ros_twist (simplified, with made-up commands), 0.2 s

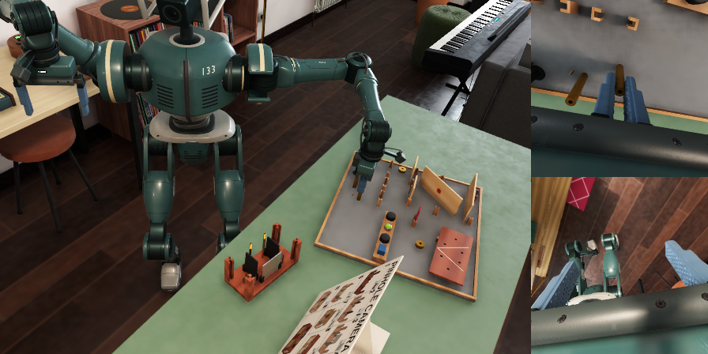R 393 -276 395, 0 0 -100, 0 -100 0, 110. L 303 528 62, 0 0 -100, 88 -47 0, 12. Base. Camera 1298 68 976, -75 12 -65, 10 99 7

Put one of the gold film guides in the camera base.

right_twist: {linear: {x: 0.000, y: 0.000, z: 0.000}, angular: {x: 0.00, y: 0.00, z: 0.00}}
right_gripper: {position: 0.110}
left_twist: {linear: {x: 0.000, y: 0.000, z: 0.000}, angular: {x: 0.00, y: 0.00, z: 0.00}}
left_gripper: {position: 0.000}
cmd_vel: {linear: {x: 0.000, y: 0.000}, angular: {z: 0.00}}
